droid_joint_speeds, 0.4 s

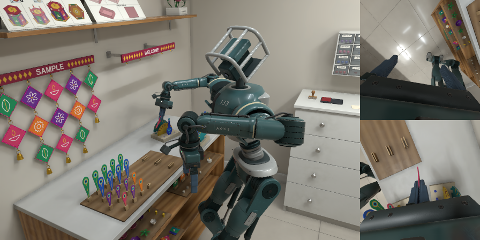R joints 97 104 -98 110 -82 72 -35, 354 -480 965, 28 19 -94, 63 -77 3, 1. L joints -7 109 17 111 111 -91 25, 362 408 1081, 0 0 -100, 0 -100 0, 110. Torso joints 398. Base. Camera 534 1223 1632, -16 -91 -37, -98 19 -3

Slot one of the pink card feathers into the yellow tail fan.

[0.00, 0.29, -0.02, -0.60, 0.41, 0.05, -0.92, 1.00, 0.00, 0.00, 0.00, 0.00, 0.00, 0.00, 0.00, 0.00, -0.001, 0.000, 0.000, 0.000]
